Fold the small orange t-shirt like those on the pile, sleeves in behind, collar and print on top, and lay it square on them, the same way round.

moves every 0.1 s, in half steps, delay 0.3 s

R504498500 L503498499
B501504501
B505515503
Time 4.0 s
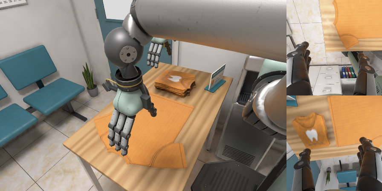C538 R516591444500600500435500424126t500425645i523574647m500574647r477574647e593515443 L488588328500600500564500577126t500576645i523426647m500426647r477426647e542510275

B509528505
L494504495 B512540507
B515549509
B516553510
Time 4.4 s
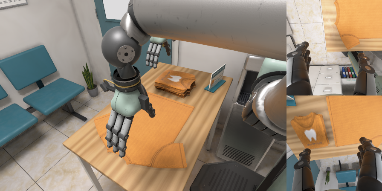C538 R513591442499600500435499424126t500425645i523574647m500574647r477574647e591515441 L486588326499600500564500577126t500576645i523426647m500426647r477426647e540510273

R503498499 B516553510
B515548509
B512538507
B508527505
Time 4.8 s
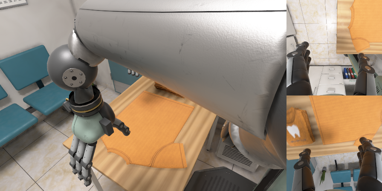C538 R490591425500600500437500422126t500425645i523574647m500574647r477574647e571516429 L467589309500600500561500579126t500576645i523426647m500426647r477426647e525510260

B504513503
hold
hold
hold
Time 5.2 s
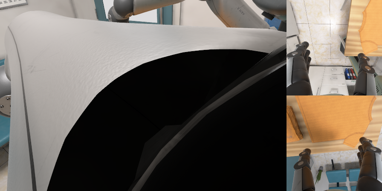C538 R475591414501600500439501421126t500425645i523574647m500574647r477574647e554515418 L454589297500600501560499580126t500576645i523426647m500426647r477426647e512510247

hold
hold
hold
hold
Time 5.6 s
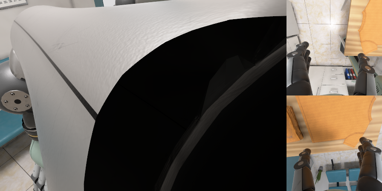C538 R476591415500600500439500421126t500425645i523574647m500574647r477574647e554515418 L455588298500600500560500580126t500576645i523426647m500426647r477426647e511510247

hold
hold
hold
hold
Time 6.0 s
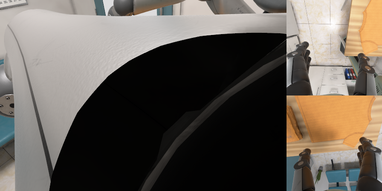C538 R475591414500600500439500421126t500425645i523574647m500574647r477574647e553516417 L454588297500600500560500580126t500576645i523426647m500426647r477426647e511510247

hold
Re496498503 Le494496499
hold
Re495494506 Le488492497
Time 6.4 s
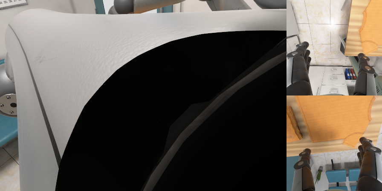C538 R475591414500600500439500421126t500425645i523574647m500574647r477574647e553516417 L454588297500600500560500580126t500576645i523426647m500426647r477426647e511510247

Re493490510 L504500500e487490496
R502500501e495488511 Le487488494
Re493490510 L502500501e487488496
R504500500e492488512 Le487486496
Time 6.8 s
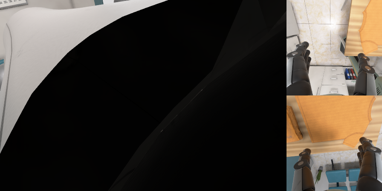C538 R475591414500600500439500421126t500425645i523574647m500574647r477574647e553514418 L455588297500600500560500580126t500576645i523426647m500426647r477426647e510509246

Re494486513 Le485484495
Re492484512 Le484484492
Re491484514 Le483482494
Re491482514 L504500500e481480493
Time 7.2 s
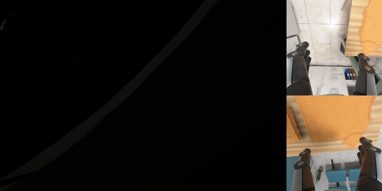C538 R475591414500600500439500421126t500425645i523574647m500574647r477574647e552511421 L454589297500600500560500580126t500576645i523426647m500426647r477426647e508506245

Re489482513 Le481480493
Re489482513 Le480478495
Re489482513 Le480478495
Re488482510 Le480478495
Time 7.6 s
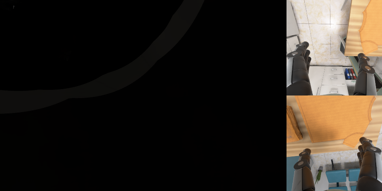C538 R475592414500600500439500421126t500425645i523574647m500574647r477574647e551507424 L454589297500600500560500580126t500576645i523426647m500426647r477426647e505502243

Re488482510 Le479478497
Re488482510 Le479478497
Re488482510 Le479478497
Re489482508 Le479480498
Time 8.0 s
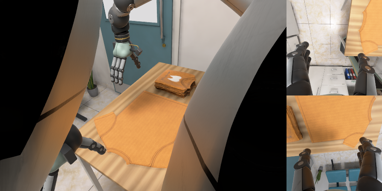C538 R475592414500600500439500421126t500425645i523574647m500574647r477574647e549503427 L454589297500600500560500580126t500576645i523426647m500426647r477426647e501497241

Re488484505 L504498500e480480499
Re488484505 Le480480499
Re488484505 Le480480499
Re488484505 Le479480501
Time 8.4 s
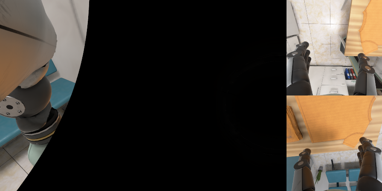C538 R475592414500600500439500421126t500425645i523574647m500574647r477574647e547498430 L454589297500600500560500580126t500576645i523426647m500426647r477426647e497492241

Re488484505 Le479480501
Re488484503 Le479482501
Re488486503 Le479482501
Re488486503 L504496500e479482501
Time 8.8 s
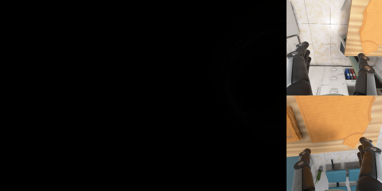C538 R475592414500600500439500421126t500425645i523574647m500574647r477574647e545494431 L454589297500600500560500580126t500576645i523426647m500426647r477426647e493488240

Re488484503 Le481482502
Re488486501 Le481482502
Re488486501 Le481484502
R504498500e488488501 Le481484502
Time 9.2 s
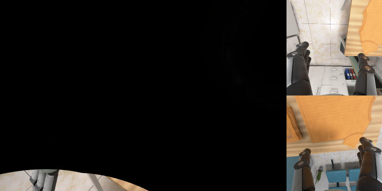C538 R475592414500600500439500421126t500425645i523574647m500574647r477574647e543490433 L454589297500600500560500580126t500576645i523426647m500426647r477426647e489484240

Re489486499 Le481484502
Re489486499 Le481486502
Re489488499 Le483488503
Re490492497 L504496500e486490502
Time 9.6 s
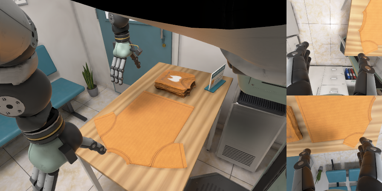C538 R475592414500600500439500421126t500425645i523574647m500574647r477574647e542487433 L454589297500600500560500580126t500576645i523426647m500426647r477426647e485480241

Re492494498 Le490492502
Re495494497 Le490494502
R503496499e495496497 Le493496501
Re495498497 Le493496501
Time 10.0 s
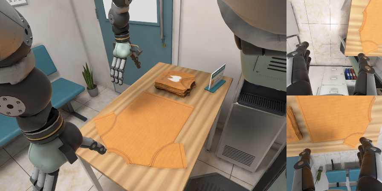C538 R475592414500600500439500421126t500425645i523574647m500574647r477574647e540484434 L454589297500600500560500580126t500576645i523426647m500426647r477426647e482477241

L503496499
Re496498498 Le496498500
hold
hold
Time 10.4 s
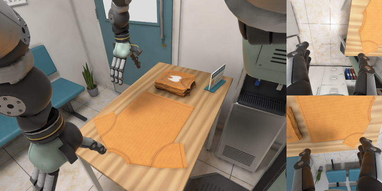C538 R475591414500600500439500421126t500425645i523574647m500574647r477574647e539482434 L455589297500600500560500580126t500576645i523426647m500426647r477426647e481476241

L504498500
hold
hold
hold
L505498498502498501500
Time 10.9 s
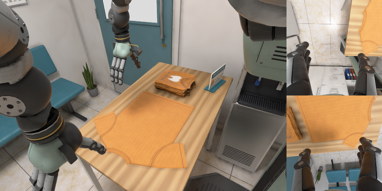C538 R475591414500600500439500421126t500425645i523574647m500574647r477574647e539482434 L454589297500600500560500580126t500576645i523426647m500426647r477426647e480475241

L508504497503494499500
L513512495504490497500
L520518496504486497500e503528486
L526524497504484495500e502538481
L531530500505482494500e504546478
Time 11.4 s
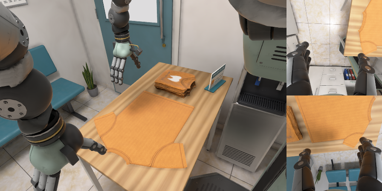C538 R475591414500600500439500421126t500425645i523574647m500574647r477574647e539482433 L455590297501600501558498582126t500576645i523426647m500426647r477426647e481476240

L538538505506478492500e504556478
L547544514507476490500e502568479
L553548524510476489500e503576479
R504498502 L562550537511476487500e503584484
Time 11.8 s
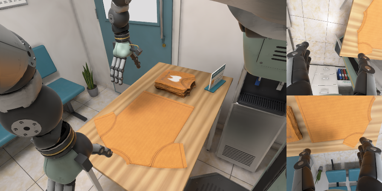C538 R475591414500600500439500421126t500425645i523574647m500574647r477574647e539482433 L461596297505600506546493588126t500576645i523426647m500426647r477426647e482483236

L571552550510478485500e497594496
L580552564509482482500e491600505
L587548573509484482500e489600519
L590540584509488482500e484598532
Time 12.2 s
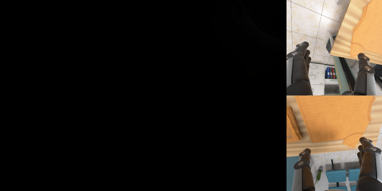C538 R475592414500600500439500421126t500425645i523574647m500574647r477574647e539482434 L473608304512598514528483594126t500576645i523426647m500426647r477426647e483498232

L600536591507492481500e477596547
L601526594506498483500e472588562
L603516590503502486500e469580574
L602510583502506487500e465568585
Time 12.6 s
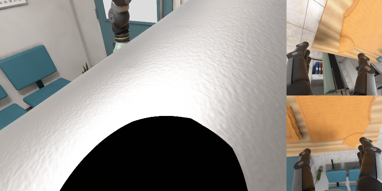C538 R475591414500600500439500421126t500425645i523574647m500574647r477574647e539482434 L492618321524594522515474595126t500576645i523426647m500426647r477426647e481520236

L599504575500510491500e462556597
L596500563497514496500e461542608
L585500548496516500500e464526611
L575500534496518505500e464512614
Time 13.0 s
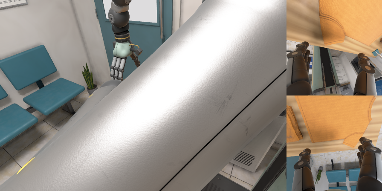C538 R475591414500600500439500421126t500425645i523574647m500574647r477574647e539482434 L514622340535591523514470594126t500576645i523426647m500426647r477426647e474538251

L560502518493518510500e467500613
L546504507493518514500e472488613
L530506499494518517500e477478607
L513508491493518519500e482470600
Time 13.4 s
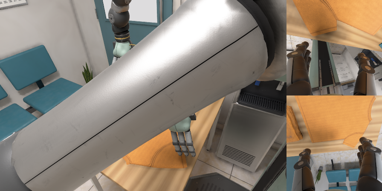C538 R475591414500600500439500421126t500425645i523574647m500574647r477574647e539482433 L531623350536592516527474593126t500576645i523426647m500426647r477426647e466544276

L501508485492516521500e488464594
L490508484494514522500e492460585
L483508485495514520500e495460573
L477506484495512520500e499462566
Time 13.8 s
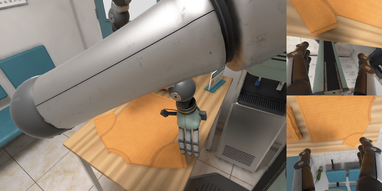C538 R475591414500600500439500421126t500425645i523574647m500574647r477574647e539482433 L536624349524597507542483589126t500576645i523426647m500426647r477426647e461540299

L474504485497510521500e501466558
L475502488498508517500e502468546
L480502490498506513500e501472534
L486500493497504510500e502484523
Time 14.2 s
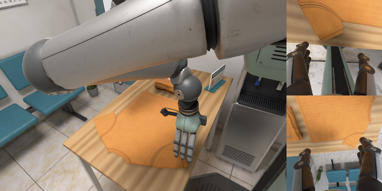C538 R475591414500600500439500421126t500425645i523574647m500574647r477574647e539482433 L530626345510600501552494585126t500576645i523426647m500426647r477426647e460532316

L491500496e502486514
Le498490504
hold
hold
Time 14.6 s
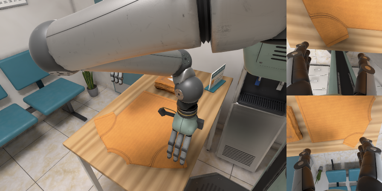C538 R475591414500600500439500421126t500425645i523574647m500574647r477574647e539482433 L525627343501600500556499583126t500576645i523426647m500426647r477426647e460527324

hold
hold
hold
L504496500
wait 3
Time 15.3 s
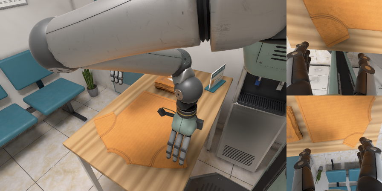C538 R475591414500600500439500421126t500425645i523574647m500574647r477574647e539482433 L525627343501600500556500583126t500576645i523426647m500426647r477426647e460526325

R517502497t500502500i500498500m500498500r500498500 L503502499t500497500i500503500m500503500r500503500
R532504498t500506500i500494500m500494500r500494500 L503504499t500494500i500506500m500506500r500506500
R541506498t500509500i500491500m500491500r500491500 L503506499t500491500i500509500m500509500r500509500
R544508497500498500500t500510500i500490500m500490500r500490500 L504506502t500490500i500510500m500510500r500510500
R548510497t500510500i500490500m500490500r500490500 L504506502t500490500i500510500m500510500r500510500
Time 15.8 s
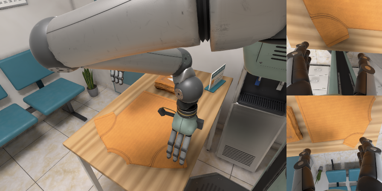C538 R476592414500600500439500421126t500425645i523573647m500573647r477573647e539482434 L525627343501600500556500583126t500575645i523427647m500427647r477427647e460526325

R550512498t500508500i500490500m500490500r500490500 L503508499t500492500i500511500m500511500r500511500
R551514496500498500500t500506499i500489499m500489499r500489499 L501508498501500503500t500494500i500511500m500511500r500511500
R554516495t500506499i500489499m500489499r500489499e516500521 L503508499t500494500i500511500m500511500r500511500
R558520495t500506500i500489500m500489500r500489500e516502521 L503510499t500493500i500511500m500511500r500511500
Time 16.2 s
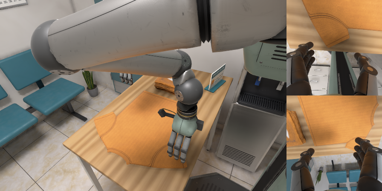C538 R486594414500600500440500420107t500436646i523561647m500561647r477561647e543481440 L525628343501600500556500583107t500564645i523439647m500439647r477439647e461527325

R558522495t500508499i500489500m500489500r500489500e517508524 L503510499t500492499i500511500m500511500r500511500
R557524497498498499500t500509499i500489500m500489500r500489500e517512524 L503510499t500492499i500511500m500511500r500511500
R557526497t500510500i500489500m500489500r500489500e515514520 L502510501t500491500i500512500m500512500r500512500
R558530495500498500500t500510500i500489500m500489500r500489500e513516520 L502512501t500490500i500512500m500512500r500512500
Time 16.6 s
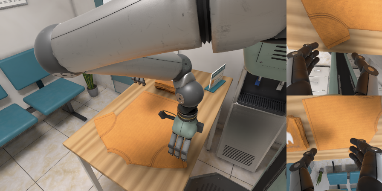C538 R497598413500600500440500420087t500443645i523548646m500548646r477548646e547481445 L525631343500600500556500583087t500557646i523452647m500452647r477452647e461529325

R558532495t500510500i500490500m500490500r500490500e513518520 L503512499t500490500i500506500m500506500r500506500
R557534497500498500500t500510500i500495500m500495500r500495500e514528522 L501510498t500490500i500505500m500505500r500505500
R555534498t500510500i500496500m500496500r500496500e520546532 L501510498t500490500i500504500m500504500r500504500
R555536498500498500500t500511500e529564541 L503512499t500489500
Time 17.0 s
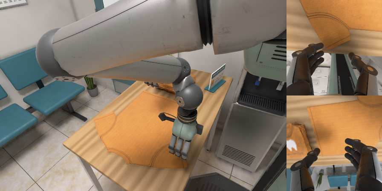C538 R509604412500600500441500419064t500453645i523535646m500535646r477535646e551483450 L525633343500600500556500583064t500547645i523466647m500466647r477466647e462531324

R553536497t500503500i500498500m500498500r500498500e526558533 L504512502t500497499
R553538497500498500500t500510498i500493499m500493499r500493499e522552524 L502512501t500490498i500506499m500506499r500506499
R550538498500498500500t500502500i500499500m500499500r500499500e524556523 L501510498t500498500i500500499m500500499r500500499
R546538498500498500500t500502500e523548520 L501510498t500498500i500501500m500501500r500501500
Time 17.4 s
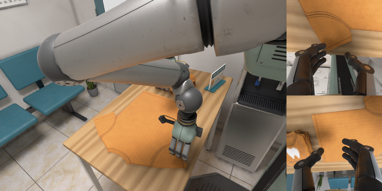C538 R521612411500600500442500418047t500464645i523529646m500529646r477529646e556493457 L525636343500600500556500583047t500536645i523471647m500471647r477471647e462533324

R545538500t500501501i500503501m500503501r500503501e521540517 L503510499t500499500i500498500m500498500r500498500
R543538499i500502500m500502500r500502500e523544516 L503510499e503512488
R541540498i500501500m500501500r500501500e530552517 L501512498e503520479
R537538498e527548513 L500510500t500499500i500499500m500499500r500499500e502518479
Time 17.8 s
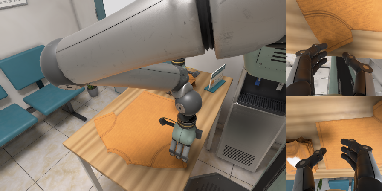C538 R531621411500600500444500417039t500469645i523526646m500526646r477526646e561504462 L525639343500600500556500583040t500531645i523474646m500474646r477473646e462534323

R534540499e529548510 L501508498e502516481
R531542500e531552509 L501508498e505512489
R529542501 L503508499
R525540499 L503508499
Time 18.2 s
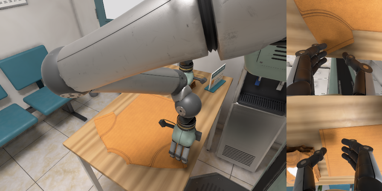C538 R540629411500600500444500417040t500470645i523528647m500528647r477528647e566514465 L525641343500600500556500583040t500530644i523472646m500472646r477472646e463538320

R522536500e525538503 L501508498
R520532501e533542505 L501506498
R518528500e525530503 L501504498
R512516499
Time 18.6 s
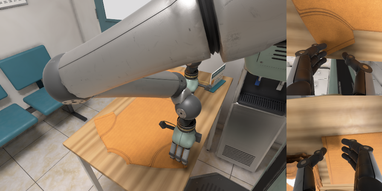C538 R546639411500600500444500417039t500470645i523528647m500528647r477528647e572524466 L526643343500600500556500583040t500530644i523472646m500472646r477472646e463540318

hold
hold
hold
hold
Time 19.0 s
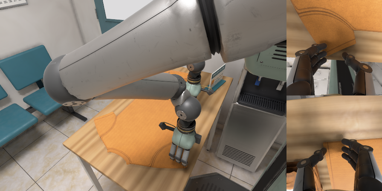C538 R550645412500600500444500417039t500470645i523528647m500528647r477528647e577531467 L525645343500600500556500583040t500530644i523472646m500472646r477472646e463540318

R501498498
hold
R502498496
hold
R501498498
hold
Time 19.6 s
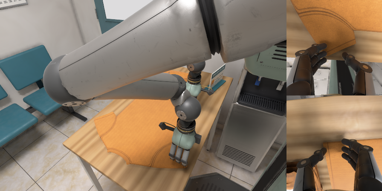C538 R550645412500600500444500417039t500470645i523528647m500528647r477528647e577531467 L525645343500600500556500583040t500530644i523472646m500472646r477472646e463540318

L501500498
R501502498499498502500 L497504496499500502500
R498506499 L496506494
R498508499 L496506494
R498508499499500502500 L496508494497500501500
R498506499 L496508494
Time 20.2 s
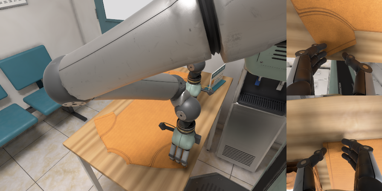C538 R549645411500600500444499417039t500470645i523528647m500528647r477528647e577531467 L525645343499600500556501583040t500530644i523472646m500472646r477472646e463541318

R500508500497500501500 L498508495
R499508497 L498508495499500502500
R501508498499500502500 L497508496
R501508498 L499508497
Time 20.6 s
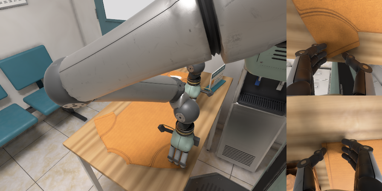C538 R549647411499600499445499417039t500470645i523528647m500528647r477528647e577532467 L524647342499600499556502583040t500530644i523472646m500472646r477472646e464541317

R501508498 L501508498
R501506498 L503508499
R500506500 L503506499
R501498498 L501498498
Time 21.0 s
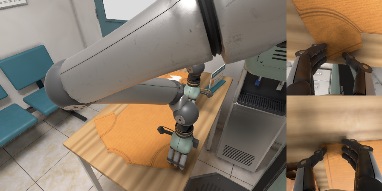C538 R549649411498600498445497417039t500470645i523528647m500528647r477528647e578533467 L523649341498600498556503583040t500530644i523472646m500472646r477472646e464542316

R501498498 L501498498t500500501
hold
hold
hold
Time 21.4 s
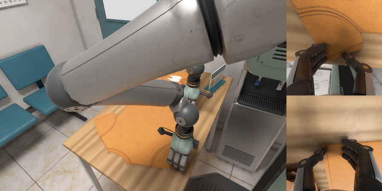C538 R549650411498600498445498417039t500471645i523528647m500528647r477528647e578534466 L523650341498600498556503583040t500529644i523472646m500472646r477472646e464543316

hold
Lt500501500
R500500500t500499500
R500502500 L501502498
L501504498
R501502498t500499500
R501504498
hold
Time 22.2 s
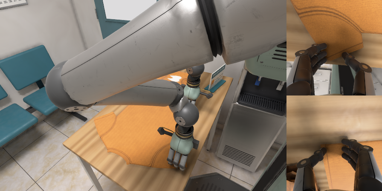C538 R548650411498600498445497417039t500471645i523528647m500528647r477528647e578534466 L523650341498600498556503583040t500529645i523472646m500472646r477472646e464543316

hold
L501504498
hold
Lt500502501
L501504498497500501500
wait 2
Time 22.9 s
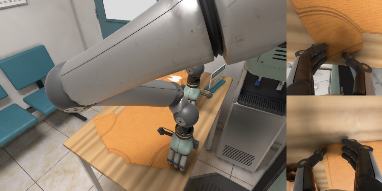C538 R548650411498600498445498417039t500471645i523528647m500528647r477528647e578534466 L523650341498600499556502583039t500529645i523472646m500472646r477472646e464543316

hold
Rt500499501
hold
Lt500503501
hold
Rt500500501i500499500m500499500r500499500 Lt500500501i500501500m500501500r500501500
Rt500504500i500495500m500495500r500495500 Lt500496500i500504500m500504500r500504500
R500504496t500505500 L500504500t500495500i500505500m500505500r500505500
R498502495t500505500i500495500m500495500r500495500 Lt500495500
R497502492t500505500i500495500m500495500r500495500 L501502498t500495500i500505500m500504500r500504500
Rt500505500i500495500m500495500r500495500 Lt500495500i500505500m500504500r500504500
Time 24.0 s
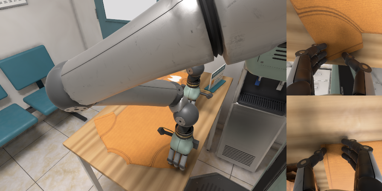C538 R548650411499600498445498417038t500471645i523526647m500527647r477527647e578534466 L523650341498600498556502583038t500528645i523473646m500473646r477473646e464543316

R499504493t500505500i500495500m500495500r500495500 L501504498t500495500m500504500r500504500
R499502493t500505500i500495500m500495500r500495500 Lt500495500i500505500m500504500r500504500
R499502493i500495500m500495500r500495500 L501504498i500505500m500504500r500504500
R499504493t500504500i500495500m500495500r500495500 L501504498t500496500m500504500r500504500
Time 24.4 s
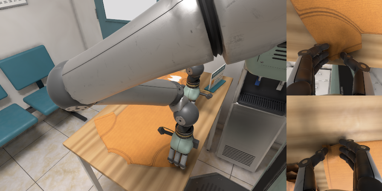C538 R548650411498600498445498417027t500476645i523520647m500520647r477521647e577534466 L524650342498600498556503583028t500524645i523478646m500478646r477478646e464543317

R499502493t500504500i500495500m500495500r500495500 L503504499t500496500i500505500m500504500r500504500
R499502493t500504500i500495500m500495500r500495500 Lt500496500i500504500m500504500r500504500
R501504494t500504500i500495500m500495500r500495500 Lt500496500i500504500m500504500r500504500
R501504494t500504501i500495500m500495500r500495500 Lt500496500i500504500m500504500r500505500
